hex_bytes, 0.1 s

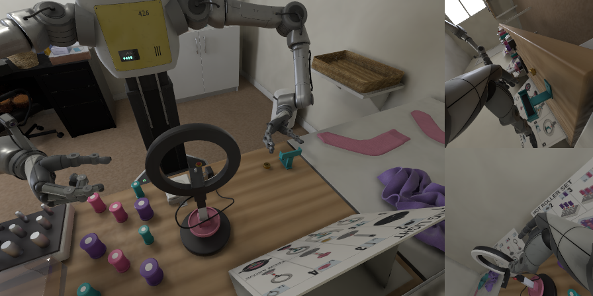R -250 312 288, 97 9 22, 22 0 -97, 40, tips 12 12 134, 16 90 136, 7 47 80, -11 43 71. L 221 548 625, 29 18 -94, 96 0 29, 103, tips 9 8 133, 25 -111 135, 7 -111 135, -12 -112 131. Base. Camera 1405, -2 66 75, 100 3 0

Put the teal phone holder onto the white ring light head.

8008008008008008009D98008008008008008008008008008008008007FC7FD80580080080001B8008008008008008007FA82A80180080D800800800800
